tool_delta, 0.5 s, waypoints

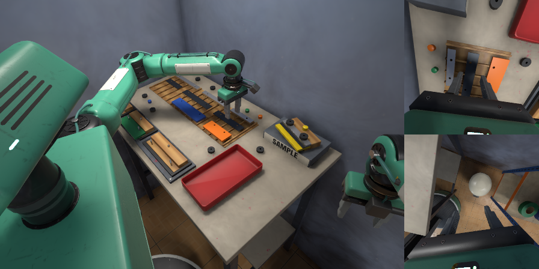R 312 532 260, 0 100 -1, 92 0 -38, 61. L 69 582 735, -1 100 0, -78 -1 -62, 42. Base. Camera 652, -6 68 73, 100 9 0

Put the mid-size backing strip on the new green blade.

R500499499 L500498549501500500500 B500500500
